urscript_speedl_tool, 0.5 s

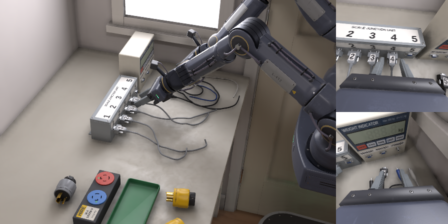R 61 983 1579, -65 67 35, 47 0 88, 44. L -68 1005 1404, -72 66 22, 29 -1 96, 44. Camera 1058, 2 60 80, 100 -3 0

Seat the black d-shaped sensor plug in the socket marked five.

speedl(in_tool([0.000, -0.001, 0.000, 0.00, 0.00, 0.00]), a=5) # right
rq_move(153) # right
speedl(in_tool([-0.009, -0.117, -0.128, -0.21, -0.09, 0.17]), a=5) # left
rq_move(152) # left
